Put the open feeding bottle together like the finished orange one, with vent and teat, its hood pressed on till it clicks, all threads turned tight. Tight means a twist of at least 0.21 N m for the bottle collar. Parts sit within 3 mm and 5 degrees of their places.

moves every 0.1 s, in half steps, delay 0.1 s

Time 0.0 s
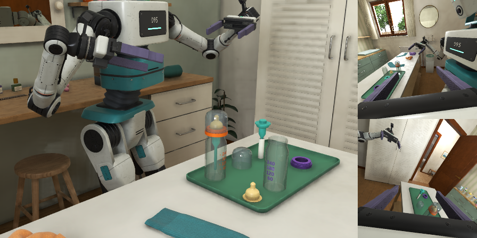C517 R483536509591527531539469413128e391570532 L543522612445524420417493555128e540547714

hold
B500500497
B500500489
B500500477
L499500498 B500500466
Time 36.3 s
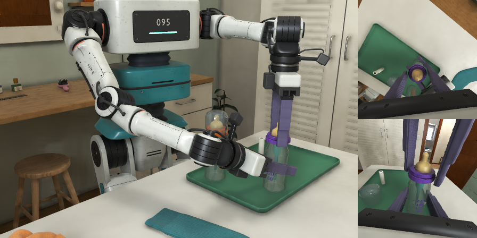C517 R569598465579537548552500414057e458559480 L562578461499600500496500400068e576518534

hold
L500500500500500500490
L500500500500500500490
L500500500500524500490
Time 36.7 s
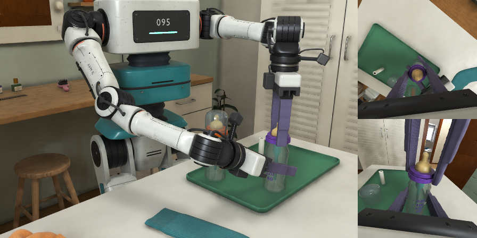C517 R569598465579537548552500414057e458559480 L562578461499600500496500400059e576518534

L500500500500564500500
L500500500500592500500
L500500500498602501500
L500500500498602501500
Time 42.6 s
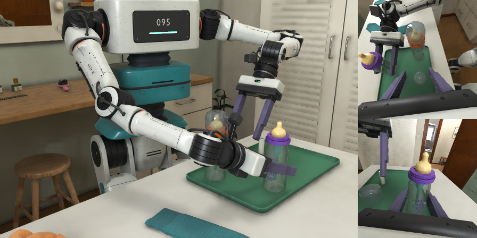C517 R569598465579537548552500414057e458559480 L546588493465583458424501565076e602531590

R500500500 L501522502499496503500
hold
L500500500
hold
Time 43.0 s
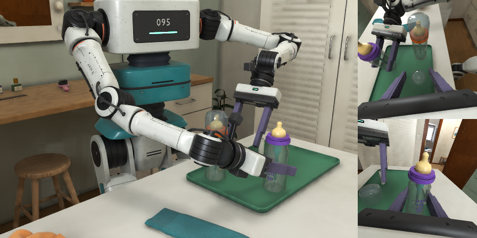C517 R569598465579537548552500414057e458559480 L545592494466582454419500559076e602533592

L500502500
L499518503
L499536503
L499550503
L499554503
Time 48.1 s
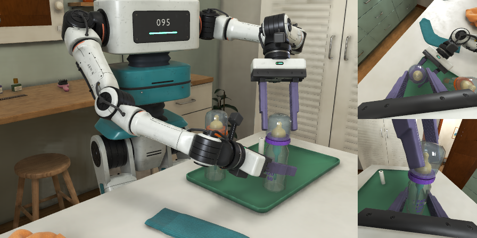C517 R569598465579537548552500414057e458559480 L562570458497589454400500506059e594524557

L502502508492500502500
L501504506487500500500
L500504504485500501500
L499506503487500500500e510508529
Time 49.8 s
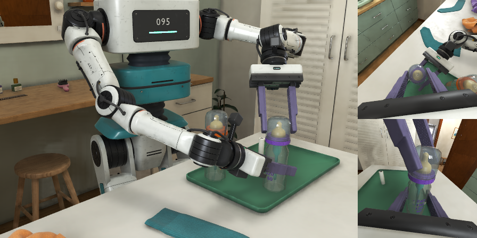C517 R569598465580537548551500414057e459559480 L562572459497580440400500506059e597528565

hold
R500502500 L501526502
R500504500 L501514502
R500506500 L501504502
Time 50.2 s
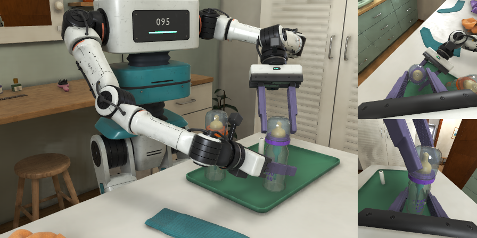C517 R569598465580537548552500414057e458559480 L562572459497580440400500506059e597529566

R500508500 L501494502
L501492502
hold
hold
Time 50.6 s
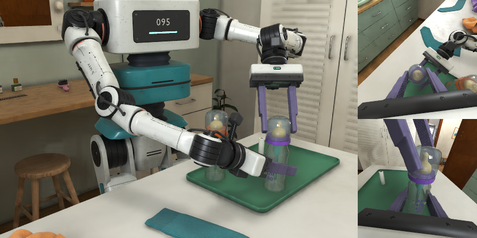C517 R569597465580537548552500414057e458559480 L562572459497581441400500505059e597528565

R500500500 L500500500500500500500
hold
hold
hold
R500500500500500500533 L500500500500500500531
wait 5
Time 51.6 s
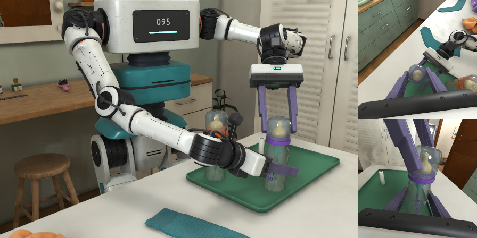C517 R569597465579537548552500414078e458559480 L562572459497581441400500505059e597528565

hold
hold
R494498496 L499492503
R478490489 L499474512
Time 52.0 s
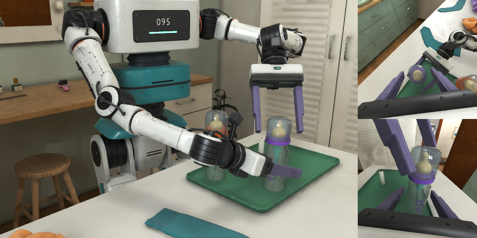C517 R569597465579537548552500414090e458559480 L562572459497581441400500505090e597528565

R461482477 L501452520
R445474467 L500434531
R436470463 L502432544
R435464461 L505444563
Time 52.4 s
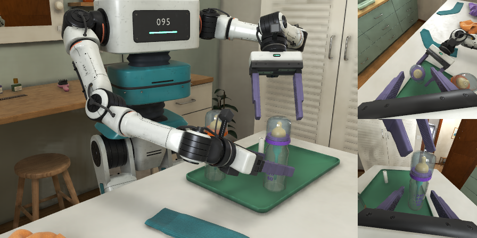C517 R561594460580537548551500414090e451561477 L562562463497581441400500505090e599524568

R441458463 L506458573
R451454471 L506472573
R464456478 L506482564
R474466484 L504490547
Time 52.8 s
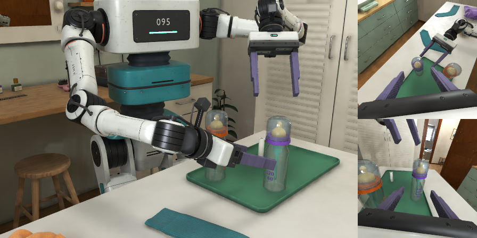C517 R548585452580537548551500414090e440560473 L563552478497580441400500505090e603520579

R484480490 L501494529
R494492496 L499498512
R499498498 L501500502
hold
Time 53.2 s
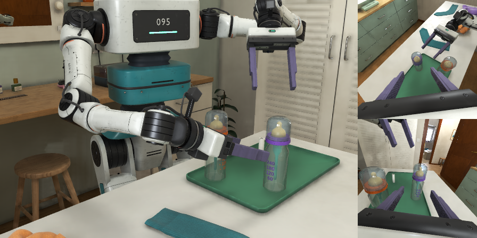C517 R544580450579537548552500414090e437559471 L564550485497581441400500505090e604519586

hold
hold
hold
R501500497
L501500497
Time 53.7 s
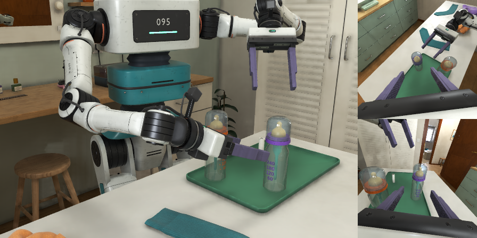C517 R544580450579537548552500414090e437559471 L564550485497581441400500505090e604519586

hold
hold
hold
hold
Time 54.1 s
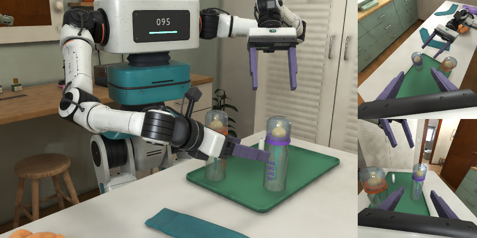C517 R544580450579537548552500414090e437559471 L564550485497581441400500505090e604519585

hold
hold
hold
hold
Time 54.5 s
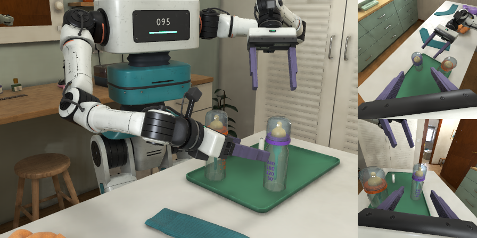C517 R544580450579537548552500414090e437559471 L564550485497581441400500505090e604519585

hold
hold
hold
hold
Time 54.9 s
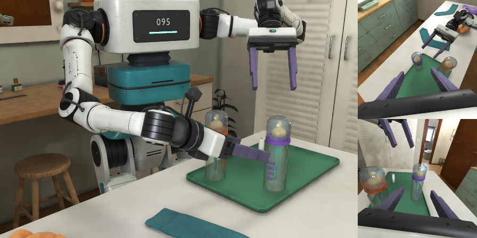C517 R544580450579537548552500414090e437559471 L564550485497581441400500505090e604519585

done
